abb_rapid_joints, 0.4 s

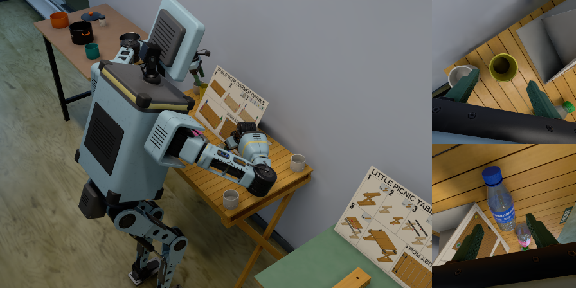R joints 80 51 -72 120 -103 64 -21, 417 -118 845, 4 50 -87, -99 10 1, 73. L joints 108 56 -90 71 -82 68 -33, 614 416 881, 21 -22 -95, -71 -70 1, 83. Torso joints 419. Base. Camera -630 -1434 2251, 45 63 -63, 81 -59 -1
T_ROB_R: MoveAbsJ [80.3,50.6,-71.9,120.5,-103.1,64.0,-20.5], vmax, fine, tool0;
T_ROB_R: g_MoveTo 73.1;
T_ROB_L: MoveAbsJ [107.6,56.0,-90.3,70.7,-81.9,67.5,-33.3], vmax, fine, tool0;
T_ROB_L: g_MoveTo 83.0;
Set_torso [418.6];
Set_base [0.0,0.0,0.0];

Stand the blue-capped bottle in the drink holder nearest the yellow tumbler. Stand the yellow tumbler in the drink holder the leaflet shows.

T_ROB_R: MoveAbsJ [78.0,46.7,-73.6,116.4,-107.1,62.1,-20.3], vmax, fine, tool0;
T_ROB_L: MoveAbsJ [104.5,52.6,-90.2,65.8,-81.8,64.8,-35.3], vmax, fine, tool0;
Set_base [0.2,0.0,0.0];
